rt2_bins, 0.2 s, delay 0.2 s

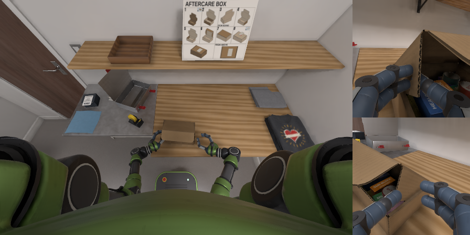R 397 -178 154, 80 54 -25, 59 -78 21, 26, tips 0 -22 146, 12 21 147, -12 21 147. L 452 113 115, 90 -44 -2, -44 -90 3, 0, tips 0 9 145, 12 -5 144, -12 -7 145. Base. Head 0 60. Camera 97 0 966, 50 0 -87, 0 -100 0

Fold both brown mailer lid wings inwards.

0 136 130 140 105 132 135 190 128 127 128 128 129 128 128 129 128 128 128 128 128 128 128 255 128 128 128 128 128 128 128 128 128 128 128 128 128 128
